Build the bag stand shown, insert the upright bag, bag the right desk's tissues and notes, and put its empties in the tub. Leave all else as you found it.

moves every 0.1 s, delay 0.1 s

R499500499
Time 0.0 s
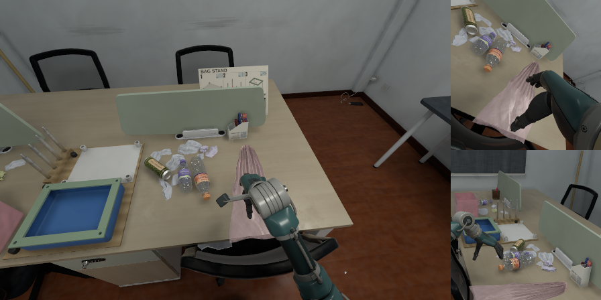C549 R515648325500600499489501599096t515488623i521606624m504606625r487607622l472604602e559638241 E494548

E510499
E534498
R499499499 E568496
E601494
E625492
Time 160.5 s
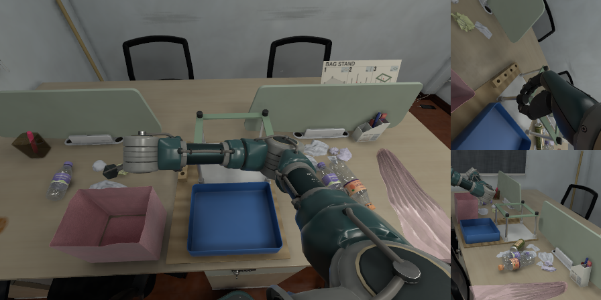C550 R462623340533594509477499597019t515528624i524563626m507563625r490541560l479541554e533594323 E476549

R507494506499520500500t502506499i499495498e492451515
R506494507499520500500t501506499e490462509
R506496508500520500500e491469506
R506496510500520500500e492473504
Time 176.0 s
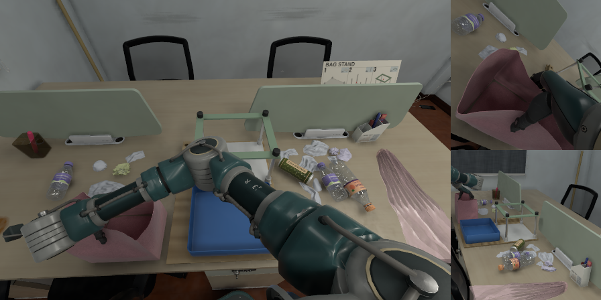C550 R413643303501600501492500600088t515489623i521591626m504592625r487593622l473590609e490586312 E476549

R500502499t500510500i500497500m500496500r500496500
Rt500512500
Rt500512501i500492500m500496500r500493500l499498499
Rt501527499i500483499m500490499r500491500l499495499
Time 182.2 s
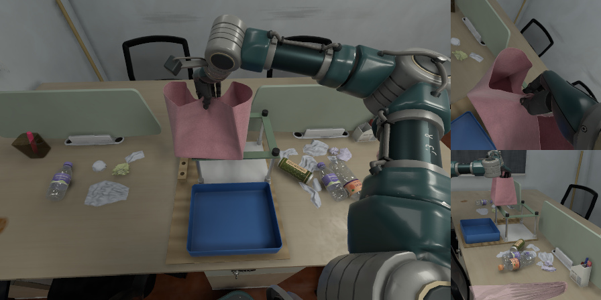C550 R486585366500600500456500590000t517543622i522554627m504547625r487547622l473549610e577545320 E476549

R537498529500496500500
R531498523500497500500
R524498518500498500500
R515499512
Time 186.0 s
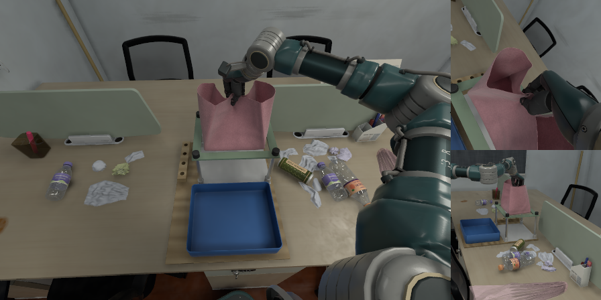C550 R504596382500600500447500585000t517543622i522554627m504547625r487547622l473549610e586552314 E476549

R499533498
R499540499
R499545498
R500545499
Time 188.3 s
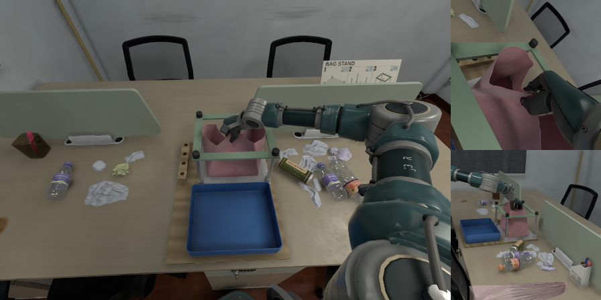C550 R504640382500600500447500585005t516540622i521560627m504561626r486566625l468566613e582565316 E476549

Rt500480499m501516498r502513497l503511497
Rt500494499i500505499l501507497
hold
R500495499m500501500
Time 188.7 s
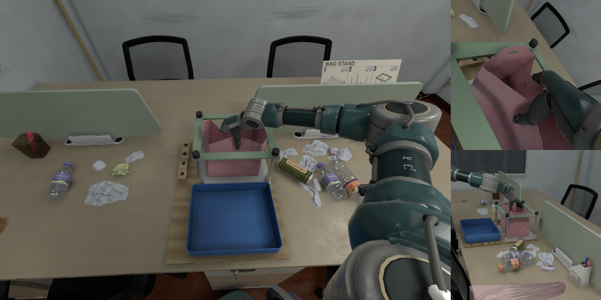C550 R504640382500600500447500585076t515501624i520593626m504592626r488593622l472591608e582565316 E476549

R500486499l501499501
R499474498
R499464498
R500457499l500501500
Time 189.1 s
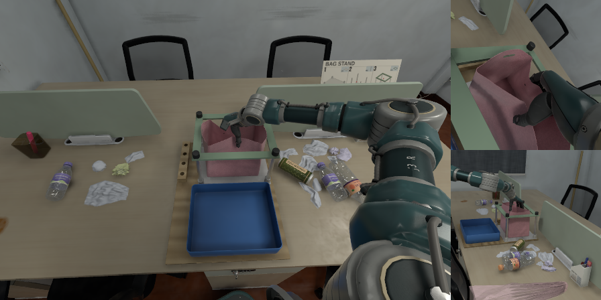C550 R504635382500600500447500585077t515501624i521593626m504593625r488593621l473593608e583563316 E476549

R500453499
R502453498e506483497
R506456497500499500500
R517463495500498500500
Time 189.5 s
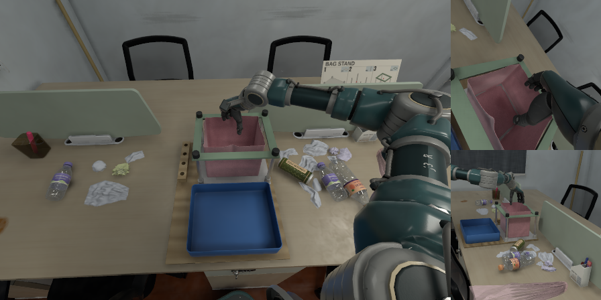C550 R505617382500600500447500585077t515501624i521593626m504593625r488593621l473593608e586558314 E476549

R532472493500497500500
R545482491500497500500
R552490490500496500500
R554495489500496500500
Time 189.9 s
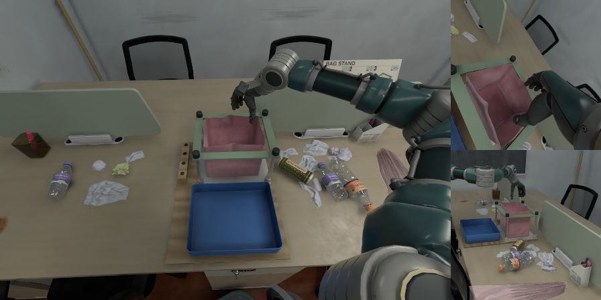C550 R519605380500600500443500582077t515501624i521593626m504593625r488593621l473593608e598555304 E476549

R555497489500496500500
R555498489499495499500
R555498489499495499500
R553498490500496500500
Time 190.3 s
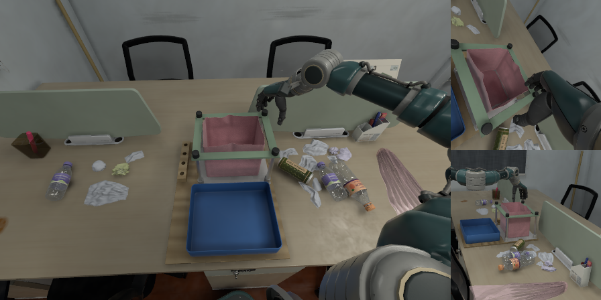C550 R538604376500600500439500579077t515501624i521593626m504593625r488593621l473593608e605555293 E476549

R550498490500496500500
R543497491500497500500
R535498492500497499500
R525499494
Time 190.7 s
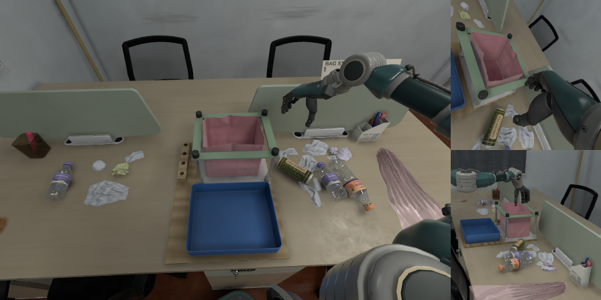C550 R559603373499600500434499575077t515501624i521593626m504593625r488593621l473593608e611555282 E476549

R516499496500499500500
R509499497500499500500
hold
hold
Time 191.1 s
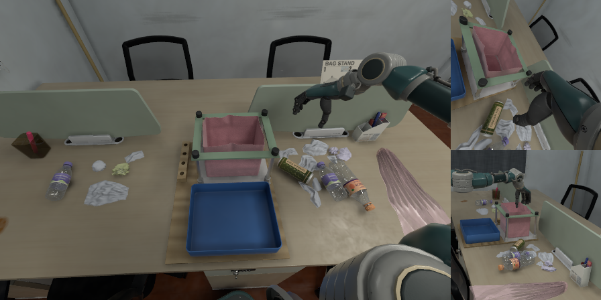C550 R567603371499600500433499574077t515501624i521593626m504593625r488593621l473593608e613555278 E476549

hold
B499498501
B496493506
B491484512
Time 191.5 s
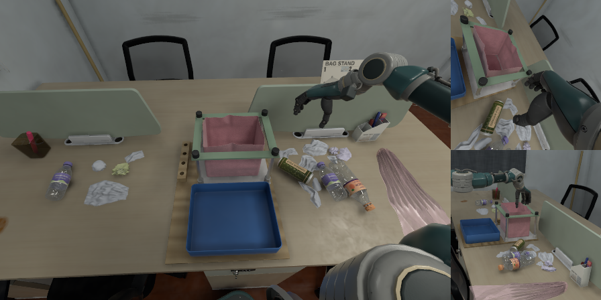C550 R567603371500600500432500574077t515501624i521593626m504593625r488593621l473593608e613555278 E476549

R501499499 B487475519
B483467524
B480461529
B478457532
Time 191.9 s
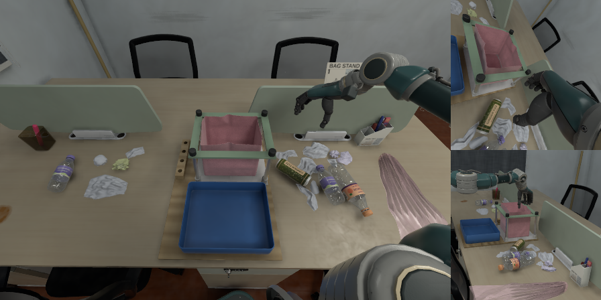C550 R568603372500600500433500574077t515501624i521593626m504593625r488593621l473593608e614555278 E476549

B477455533
B477455533
B478456532
B480460530
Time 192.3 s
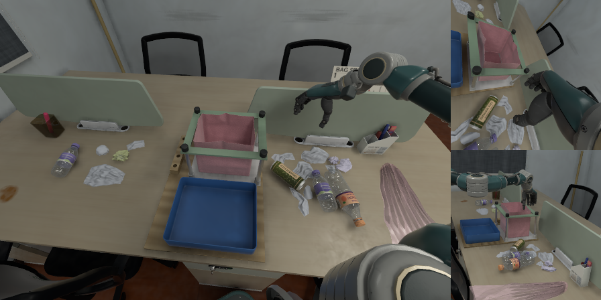C550 R567603372500600500432500574077t515501624i521593626m504593625r488593621l473593608e613555278 E476549

B483465526
B486472521
B489479516
B493488509
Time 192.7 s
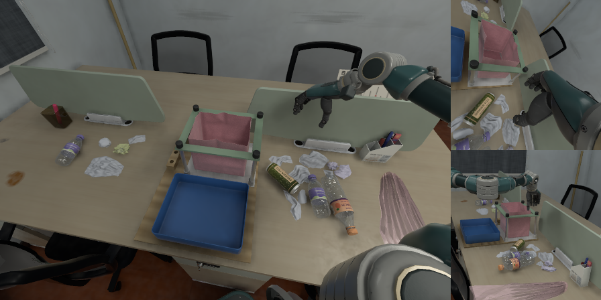C550 R566603371500600500432500574077t515501624i521593626m504593625r488593621l473593608e611555278 E476549

hold
hold
hold
hold
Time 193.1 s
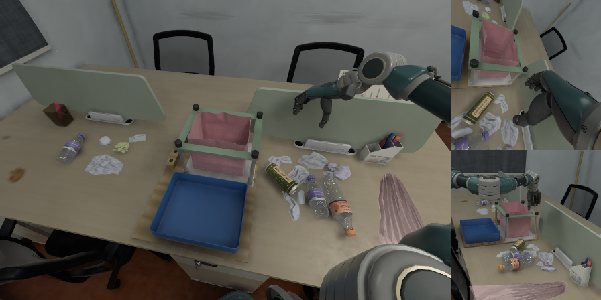C550 R567602371500600500432500574077t515501624i521593626m504593625r488593621l473593608e613555278 E476549

hold
hold
hold
hold
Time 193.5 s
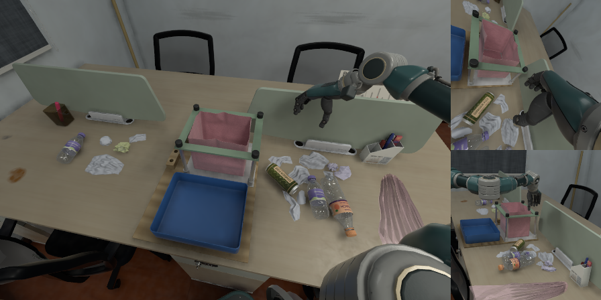C550 R567603371500600500432500574077t515501624i521593626m504593625r488593621l473593608e613555278 E476549

hold
R499503498e500504500
R499511499e500512500
R500520499e500520500
R500526499e500523500
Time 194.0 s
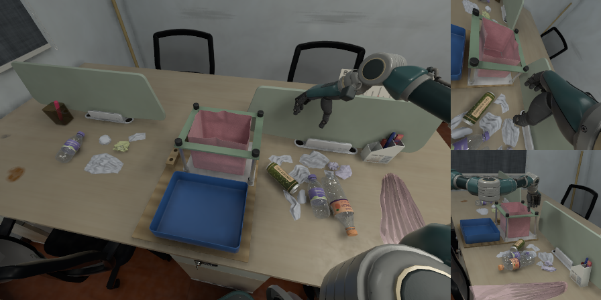C550 R567603372500600500432500574077t515501624i521593626m504593625r488593621l473593608e613554278 E476549

R499527498e500523500
R499524498e500522500
R499520498e500522500
R500516499e500522500
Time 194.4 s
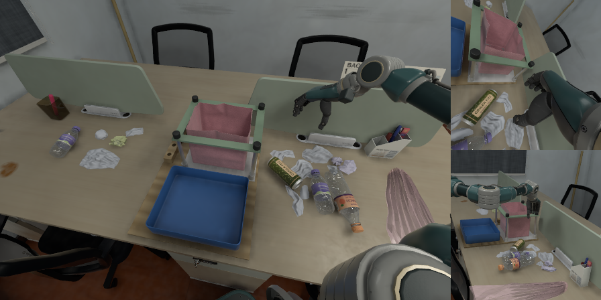C550 R567604371500600500432500574077t515501624i521593626m504593625r488593621l473593608e613554278 E476549

R499509499e500517501
hold
R499499498
hold
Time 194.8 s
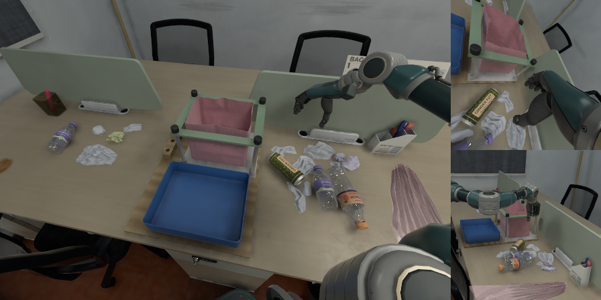C550 R567602372500600500432500574077t515501624i521593626m504593625r488593621l473593608e613555278 E476549

hold
hold
E496500
E476497
E446492
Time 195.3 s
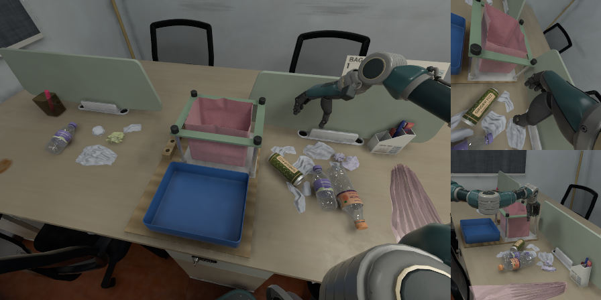C550 R566603372500600500432500573077t515501624i521593626m504593625r488593621l473593608e613555279 E476549

E417487
E405485
E417487
hold
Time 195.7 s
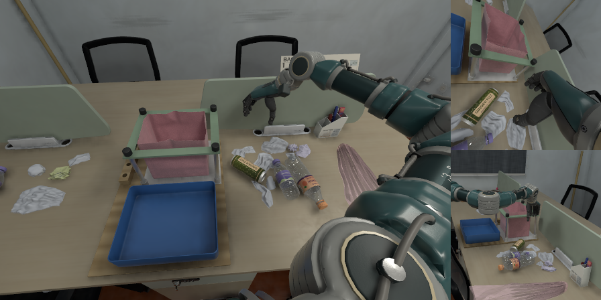C547 R519604385500600500413500549077t515501624i521593626m504593625r488593621l473593608e592556311 E458546

hold
hold
hold
hold
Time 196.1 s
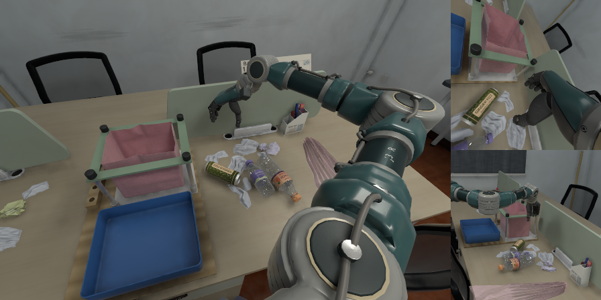C546 R498604386500600500407500537077t515501624i521593626m504593625r488593621l473593608e580557323 E450545

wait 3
Rt500498500i501502500m500501500r500497500
Rt500494500i502507500m500505500r499480495l501489503
Rt500489499i502511499m501510500r501456478l504464497
Rt500489499i502507500m502512500r502452454l507447473
Ri501506499r502470452l504460452
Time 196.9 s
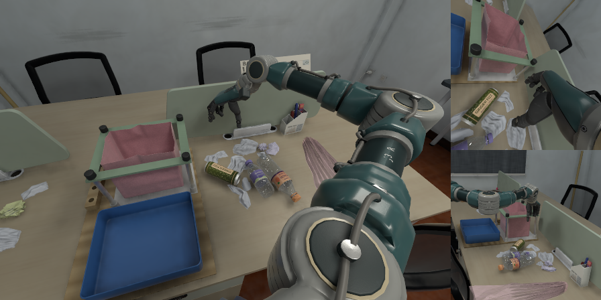C546 R498604386500600500407500537093t515493624i523602625m505600626r489559609l476566611e580557323 E450545

Rr501490472l502484458
Rr501499492
Rr500500498l500502494
R499501499500499500500t500508501i500496501m500496500r500500496l500501496
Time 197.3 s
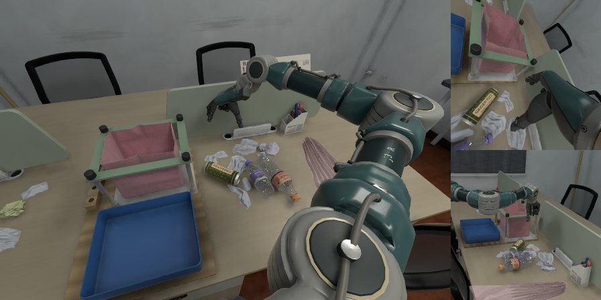C546 R498604386500600500407500537096t515488623i523605625m506606626r490540570l479538563e580557323 E450545

R498506501500497500500t500513502i500490501m500491500
R496514504500493500500t500515501i500489501m500489500
R493523508500489500500t500512500i500492499m500489500
R491531511500486500500t500510500i500492499m500489500
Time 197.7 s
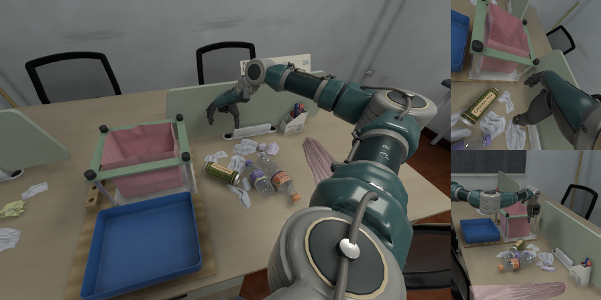C546 R497608388500600500405500531078t515502625i523593626m506596626r490540567l478539560e579557324 E450545

R490537512501483500500t500511500i500491500m500488500
R489539513501482500500t500513500i500489500m500488500
R489540513501481500500i500489500m500488500
R490540513500482500500t500502500i500490500m500495500
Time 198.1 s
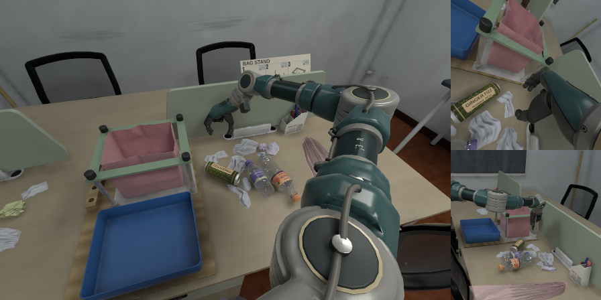C546 R493623394500600500400500508051t515516625i523582626m506582626r490540567l478539560e569558331 E450545

R492541511500484500500t500502500i500495500m500495500
R493539509501487500500t500504499m500497499r500501499
R495533505501491500500t500499500i500499500m500499500
R497526502501495500500t500500499m500499500
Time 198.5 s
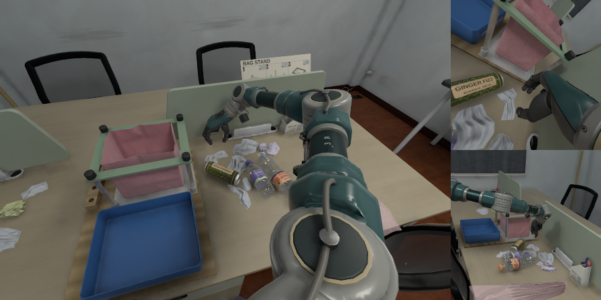C546 R490640398500600500401500486040t515520624i523575626m506575625r490540566l478539560e555564338 E450545

R499517500t500499500
R500510499501499500500
R500504499
R500501498
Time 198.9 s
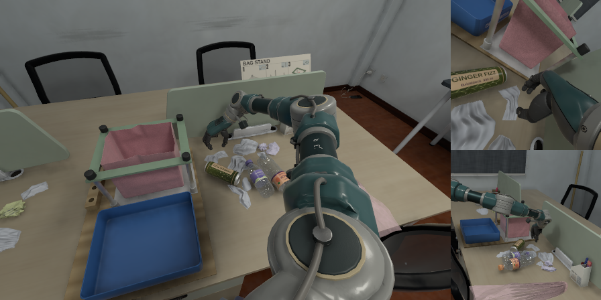C546 R489646399499600500401499483041t515519624i523574626m506575625r490541566l478539560e550568340 E450545

hold
hold
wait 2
R500506499500500499500e492502502
R501514499e488506504
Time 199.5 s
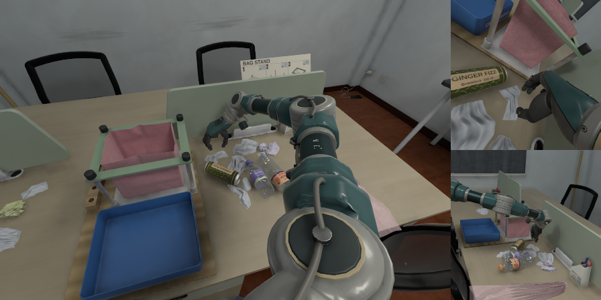C546 R489647399500600500401500483041t515519624i523574626m506575625r490541566l478539560e550569340 E450545

R500521499
R501523498
R501520498500500500500
R501516499
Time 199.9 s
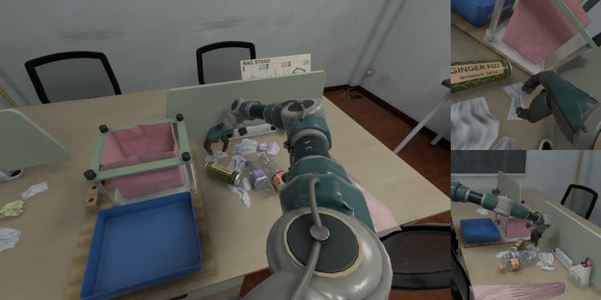C546 R490655399500600500401500483041t515519624i523574626m506575625r490541566l478539560e546571340 E450545

R500513499
R500510498
R500506498500500500500
R500501498
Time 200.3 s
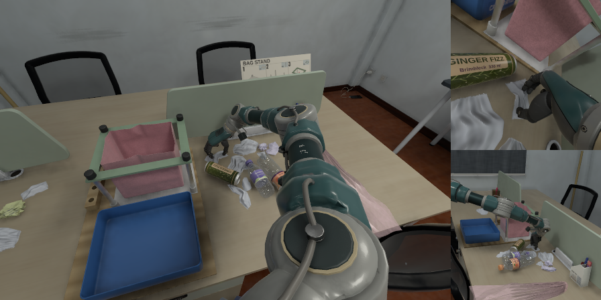C546 R490661399500600500401500483041t515519624i523574626m506575625r490541566l478539560e543575340 E450545

hold
Rt500502500i501497500m500497500
Rt500504500i501494500m500495500
Rt500504500m500495500
Rt500504500i500494500m500495500
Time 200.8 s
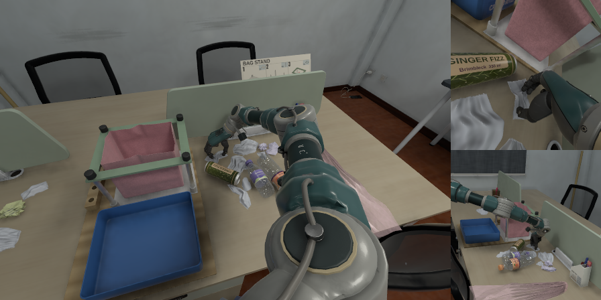C546 R490661399500600500401500483037t515521624i524572626m506572625r490541566l478539560e542576341 E450545

Rt500504500i500494500m500495500
Ri500494500m500495500
Rt500504500i500494500m500495500
Rt500504500i500494500m500495500
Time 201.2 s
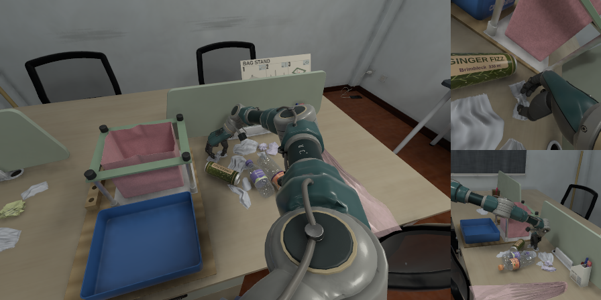C546 R490661399500600500401500483025t515525624i524565626m506566625r490541566l478539560e542576341 E450545

Rt500504500i499493500m500495500
Rt500504500i499493500m500495500
Rt500504500i500493499m500495500
Rt500504500i500493499m500495500
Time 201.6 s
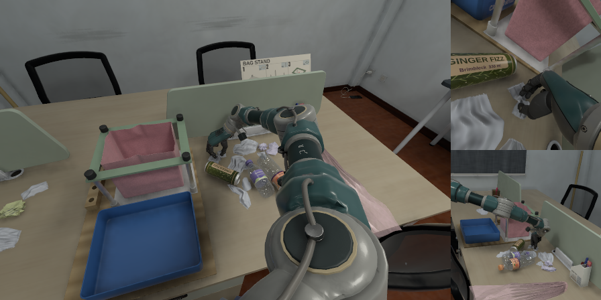C546 R490661399500600500401500483013t515530624i524556626m506559625r490541566l478539560e542576341 E450545

Rt500505500i500494499m500495500
Rt499505500i500495500m500495500
Rt500505500i500496499m500495500
Rt500505500i500497499m500495500
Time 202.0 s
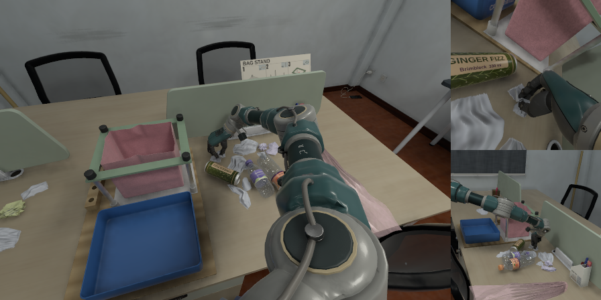C546 R490661399500600500401500483003t515534624i524550625m506554625r490541566l478539560e542576341 E450545

Rt500506500m500495500
Rt500507500m500496500
Rt500508499
Rt501510497i498497500m500495498
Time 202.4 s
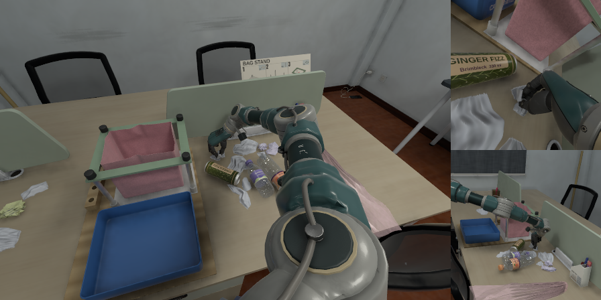C546 R490661400500600500401500483000t515537626i525549625m506549626r490541566l478539560e542576341 E450545

Rt501517494i497494498m499492496r500500497l501500497
Rt502522491i496491496m499489494
R500499498i497491496r500500497
R500492498r500500497l501500497
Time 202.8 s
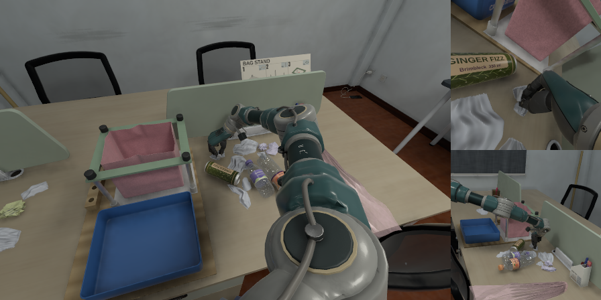C546 R490661400500600500401500483000t515537626i523548625m507549626r490540564l479539558e542576341 E450545

R500481498
R498466498r500500497
R497456497r500500497l500500498
R493448495l500500498
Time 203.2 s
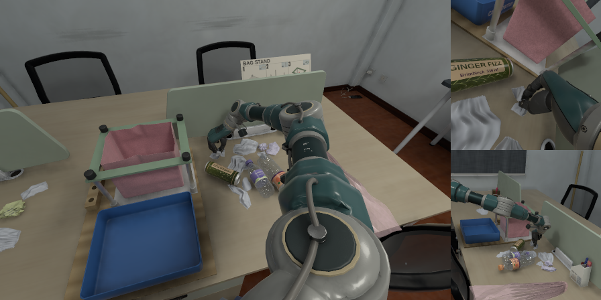C546 R490654399500600500401500483000t515536626i523547625m508548626r490540561l479539555e546572340 E450545

R490445493r500501497l500501498
R486444492
R484446491l500501499
R482447491r500501499l500501499
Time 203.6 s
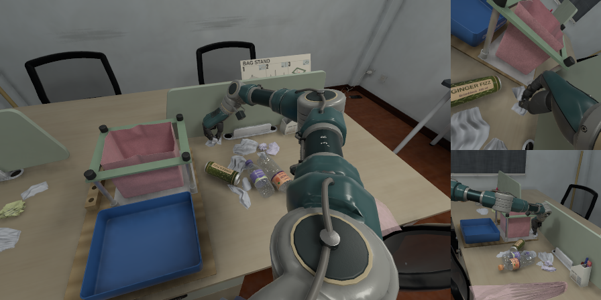C546 R486633398500600500401500483000t515536626i523547625m508548626r490541558l479540552e552564339 E450545

R481447490
R482450490r499501499l500501499
R484455491r499501499e496488502
R487463492e494490502
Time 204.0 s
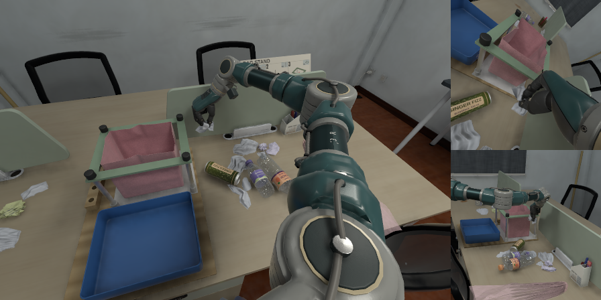C546 R478610394500600500401500483000t515536626i523547625m508548626r490542556l478541551e553558339 E450545

R490470494r500501499e493491501
R493479495
R496486496
R498494497
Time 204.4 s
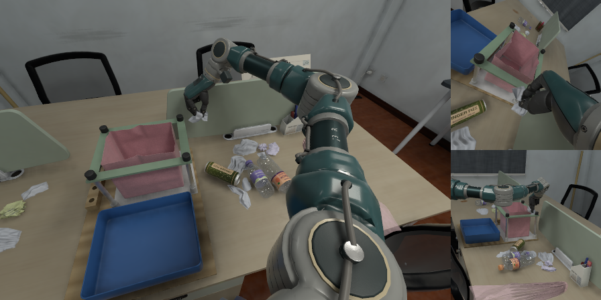C546 R474600392500600500401500483000t515536626i523547625m508548626r490543556l478542551e552556340 E450545

hold
hold
hold
R493498495
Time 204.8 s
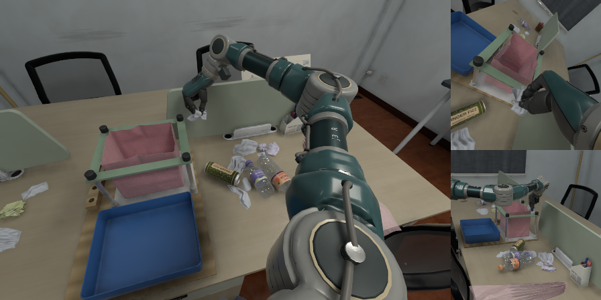C546 R473599392500600500401500483000t515536626i523547625m508548626r490543556l478542551e552555340 E450545

R484497490
R473496485
R465496481
R457496478
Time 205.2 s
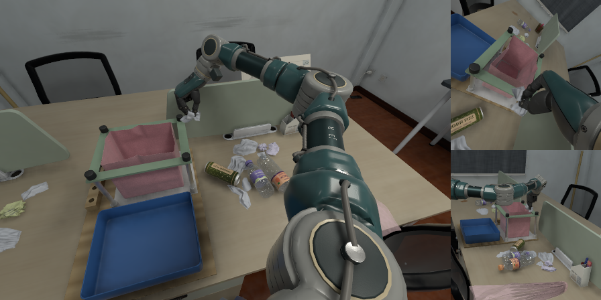C546 R466598388501600499401500483000t515536626i523547625m508548626r490543556l478542551e549555341 E450545

R453496476500501500500
R452497475500502501500e476495505
R452498475501503501500
R453501476501504501500
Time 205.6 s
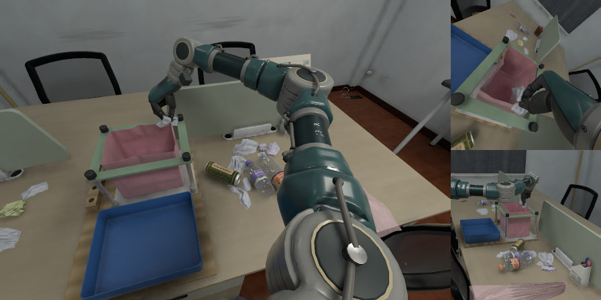C546 R445596378500600500401500485000t515536626i523547625m508548626r490543556l478542551e538553343 E450545

R455506476500504500500
R463517480500504500500
R471526484501503501500
R482535490501502501500
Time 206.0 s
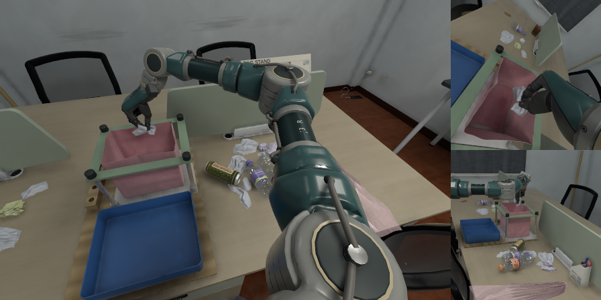C546 R431601372501600500400501490000t515536626i523547625m508548626r490543556l478542551e530553345 E450545

R489539493e491511501
R496539497500501500500
R498533497
R500527498
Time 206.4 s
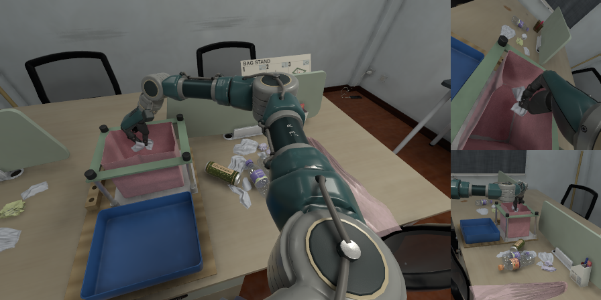C546 R426618369501600500400501492000t515536626i523547625m508548626r490543556l478542551e526559345 E450545

R500518499t502523492
R500509499t501515495i500499500m498497497r500499502l500499501
Rt500500498i501511501m499510499r500498506l501498506
Rt500490499i501518502m500518500r500497507l501498505
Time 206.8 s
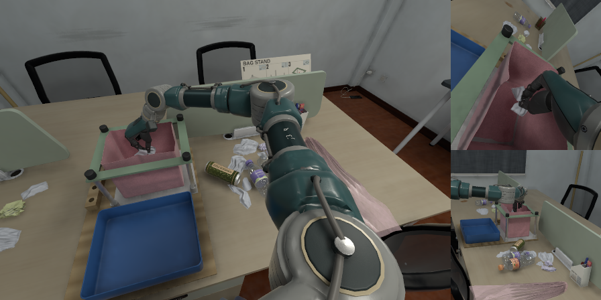C546 R426623369500600500400500492000t515537625i524549625m507549626r490542557l478541551e525561345 E450545

Rt500486500i500519500m499519500r500499507
R501499499t500488500m499512500l500500502
Rt500495500r500501503
Rt500499500i500501500r500500502l500500502
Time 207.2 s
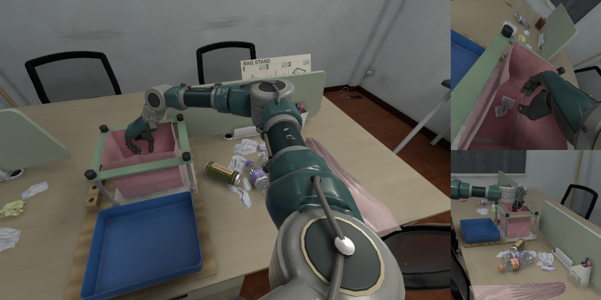C546 R426623370500600500400500492029t515525624i524569626m506569625r490540565l478539557e525561345 E450545

hold
Rl500500502
hold
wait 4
R500490498
